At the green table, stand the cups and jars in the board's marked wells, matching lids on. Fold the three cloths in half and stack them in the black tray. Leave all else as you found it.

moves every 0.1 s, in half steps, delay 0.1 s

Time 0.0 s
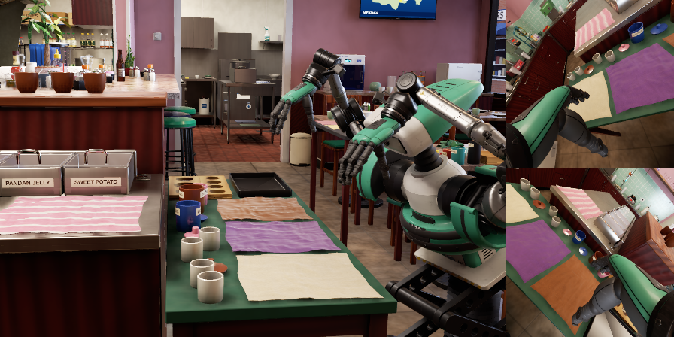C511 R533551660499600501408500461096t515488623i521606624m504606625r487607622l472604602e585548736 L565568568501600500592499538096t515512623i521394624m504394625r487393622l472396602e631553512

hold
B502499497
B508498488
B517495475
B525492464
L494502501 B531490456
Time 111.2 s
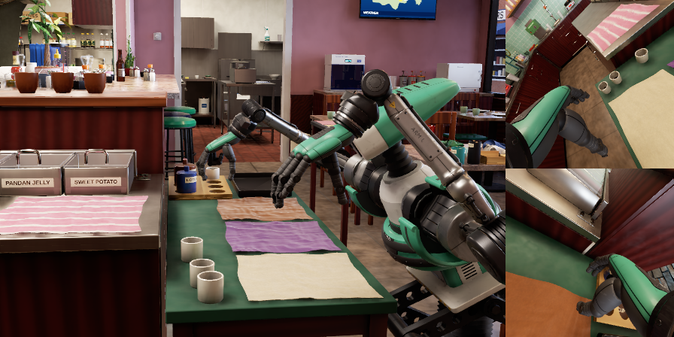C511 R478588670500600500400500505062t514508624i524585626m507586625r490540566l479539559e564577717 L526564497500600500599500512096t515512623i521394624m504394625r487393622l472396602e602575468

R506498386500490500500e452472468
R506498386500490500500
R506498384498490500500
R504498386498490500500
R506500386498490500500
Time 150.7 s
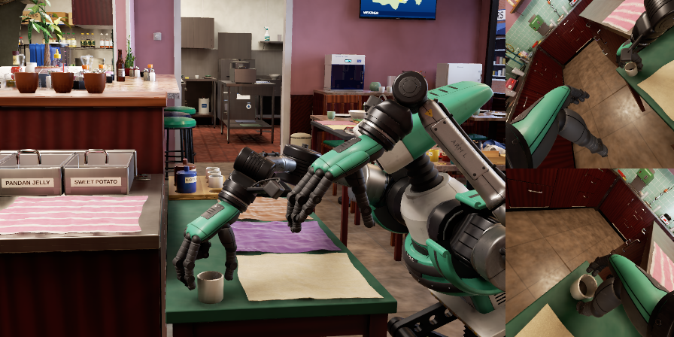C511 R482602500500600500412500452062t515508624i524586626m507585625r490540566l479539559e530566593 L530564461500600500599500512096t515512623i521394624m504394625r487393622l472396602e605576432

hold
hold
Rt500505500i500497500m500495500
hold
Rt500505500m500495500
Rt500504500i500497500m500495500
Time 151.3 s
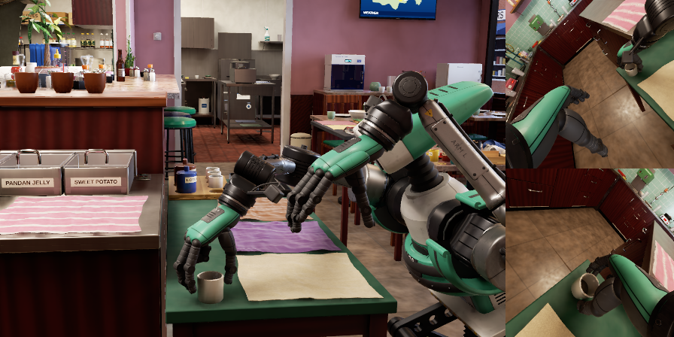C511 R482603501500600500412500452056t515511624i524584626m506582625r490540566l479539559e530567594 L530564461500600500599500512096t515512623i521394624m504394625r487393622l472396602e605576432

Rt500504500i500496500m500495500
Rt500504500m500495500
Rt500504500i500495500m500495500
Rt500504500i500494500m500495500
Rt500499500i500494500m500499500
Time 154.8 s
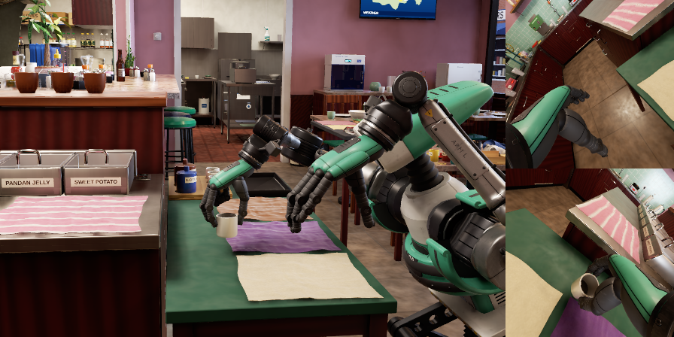C511 R487591566499600499402499480041t515517624i524574625m507572625r490543556l478542550e537562649 L530564461500600500599500512096t515512623i521394624m504394625r487393622l472396602e606575432

R498496608502510499500e547518570
R498500608502510499500e552522569
R496498608500510500500e552524561
R496496608500510500500e554524558
R498496608500510500500e556524552
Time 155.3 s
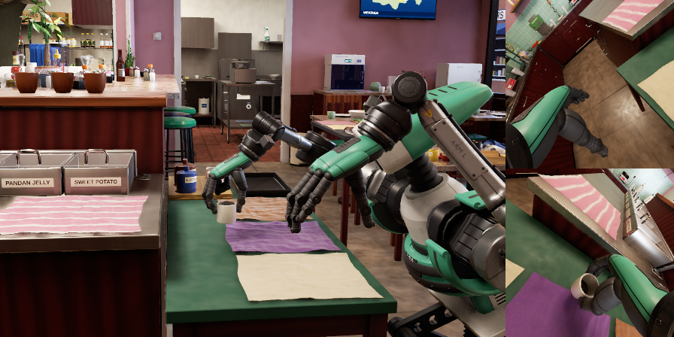C511 R486591593500600500401500488041t515517624i524574625m507572625r490543556l478542550e550568667 L530564461500600500599500512096t515512623i521394624m504394625r487393622l472396602e605576432

R498496608502510500500
R496498608502510500500
R496498608500510500500
R496498608500510498500
R498496608502510500500
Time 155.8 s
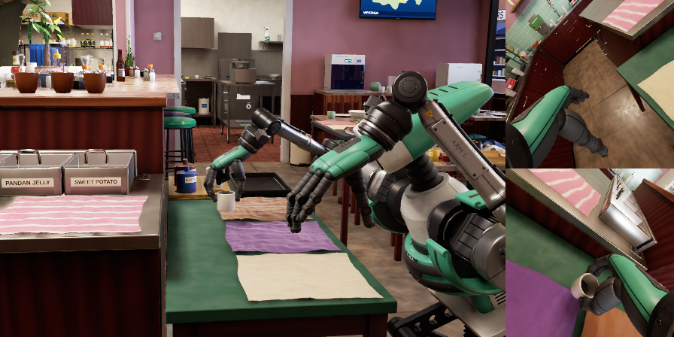C511 R485591620500600499400500497041t515517624i524574625m507572625r490543556l478542550e564574678 L530564461500600500599500512096t515512623i521394624m504394625r487393622l472396602e605575432

R496496606502510500500
R498498608500510500500
R496498608500510500500
R498498608502510500500
R496498606502510500500
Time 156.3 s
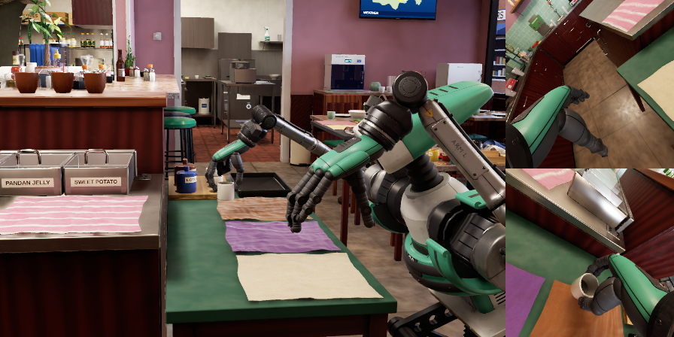C511 R484590648500600499400500505041t515517624i524574625m507572625r490543556l478542550e575580684 L530564461500600500599500512096t515512623i521394624m504394625r487393622l472396602e605575432

R494500599500510500500
R491502594500510500500
R488502589502510500500
R488502589502510500500
R488502588502510500500
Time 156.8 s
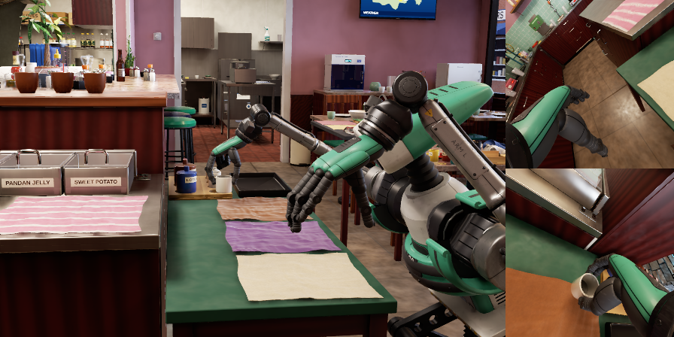C511 R482591672500600500401500514041t515517624i524574625m507572625r490543556l478542550e579582686 L530564461500600500599500512096t515512623i521394624m504394625r487393622l472396602e605575432

R488504588500510500500
R488504588500510500500
R488504586501510502500
R488504571
R490506553
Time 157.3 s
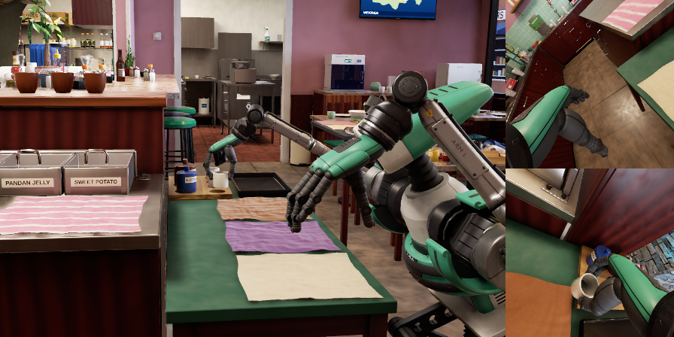C511 R479592694500600500402500522041t515517624i524574625m507572625r490543556l478542550e578582685 L530564461500600500599500512096t515512623i521394624m504394625r487393622l472396602e605575432

R489508540
R491510537500502500500e491492496
R493512529e493494496
R496510519e496496499
R498510510
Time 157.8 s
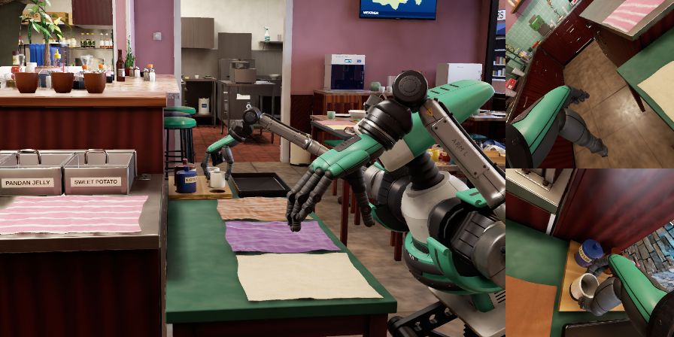C511 R476595704500600499403500523041t515517624i524574625m507572625r490543556l478542550e576581684 L530564461500600500599500512096t515512623i521394624m504394625r487393622l472396602e606575432

hold
hold
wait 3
R502502500
R501504502
R501508502
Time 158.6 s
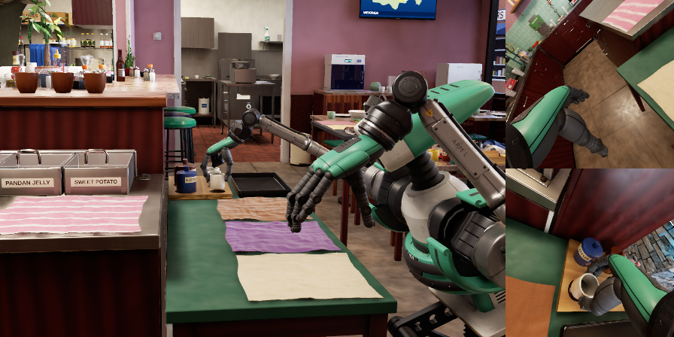C511 R476596705500600500403500523041t515517624i524574625m507572625r490543556l478542550e576581684 L530564461500600500599500512096t515512623i521394624m504394625r487393622l472396602e606575432

R502508500
R502510500
R502510500
R502510500
R500510500
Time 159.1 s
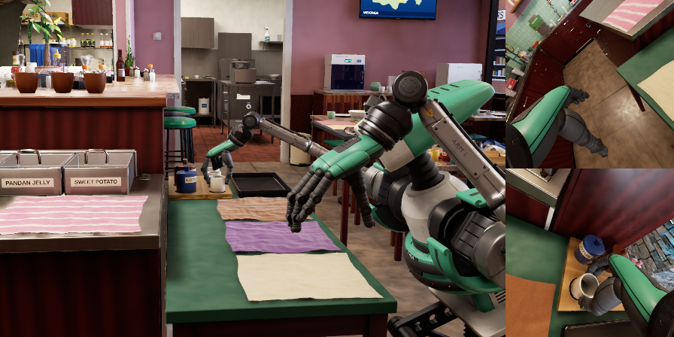C511 R476598705500600500403500523041t515517624i524574625m507572625r490543556l478542550e577582685 L530564461500600500599500512096t515512623i521394624m504394625r487393622l472396602e606575432

R500510500
R500510500
hold
hold
hold
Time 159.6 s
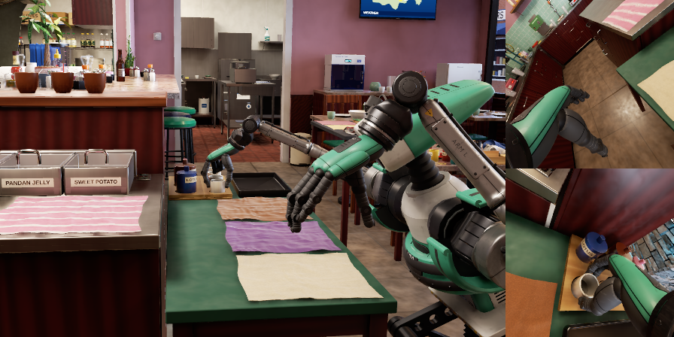C511 R476601705500600500403500523041t515517624i524574625m507572625r490543556l478542550e578582685 L530564461500600500599500512096t515512623i521394624m504394625r487393622l472396602e606575432

Rt501508499i499496500m500496499
Rt500501500i500500501m500499500
Rt500499500i500501500m500501500
Rt500498500i500501500m500502500
Rt500498500i500502499m500502500
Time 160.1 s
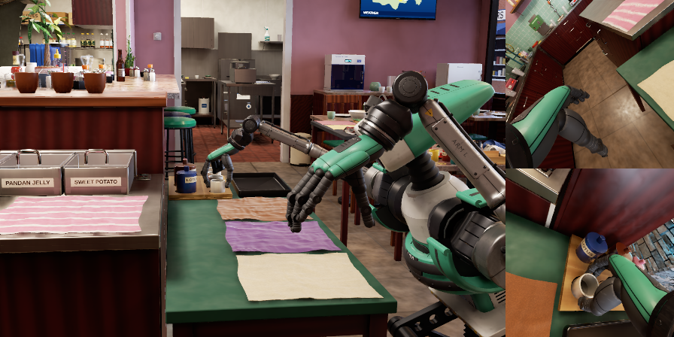C511 R476601705500600500403500523044t515516624i524575626m507574626r490543556l478542550e578582685 L530564461500600500599500512096t515512623i521394624m504394625r487393622l472396602e606575432

Rt500498500i500503500m500503500
Rt500493500i500508500m500510500r500498504l500498503
Rt500495500l500499503
Rt500496500r500498507l501498506
Rr500499505l501499503
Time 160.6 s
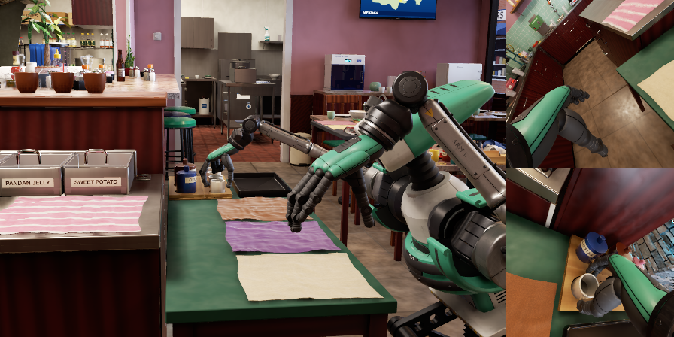C511 R476601705500600500403500523058t515510624i524583626m507583626r490541559l478541553e578582685 L530564461500600500599500512096t515512623i521394624m504394625r487393622l472396602e606575432

Rr500500504l500500502
Rr500500502l500500502
Rr500500502
Rr500500502
Rl500500502
Rr500500501
hold
Rl501499501
